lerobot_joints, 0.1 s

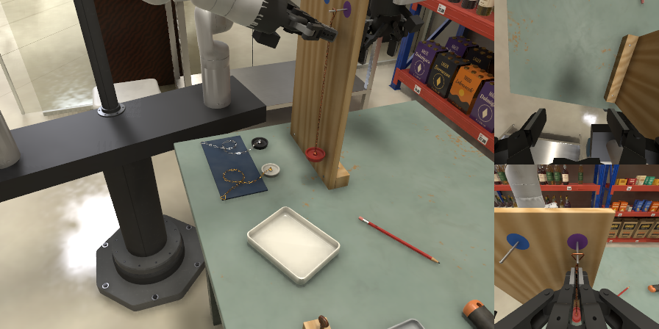R joints 38 44 1 52 -60 44 72, 594 315 365, 17 89 -42, 98 -19 0, 2. L joints -3 30 42 74 -20 83 -136, 505 558 236, 0 0 -100, 0 -100 0, 85. Camera 1149 -136 632, -68 36 -63, 47 88 0
{"right_j1.pos": 37.8, "right_j2.pos": 44.3, "right_j3.pos": 0.6, "right_j4.pos": 51.5, "right_j5.pos": -60.3, "right_j6.pos": 44.2, "right_j7.pos": 71.7, "right_grip.pos": 3, "left_j1.pos": -2.9, "left_j2.pos": 30.2, "left_j3.pos": 42.1, "left_j4.pos": 74.5, "left_j5.pos": -19.9, "left_j6.pos": 82.6, "left_j7.pos": -136.4, "left_grip.pos": 100}

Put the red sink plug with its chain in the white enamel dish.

{"right_j1.pos": 37.2, "right_j2.pos": 43.0, "right_j3.pos": 0.4, "right_j4.pos": 52.7, "right_j5.pos": -60.3, "right_j6.pos": 44.7, "right_j7.pos": 71.9, "right_grip.pos": 0, "left_j1.pos": -2.9, "left_j2.pos": 30.2, "left_j3.pos": 42.1, "left_j4.pos": 74.5, "left_j5.pos": -19.9, "left_j6.pos": 82.6, "left_j7.pos": -136.4, "left_grip.pos": 100}
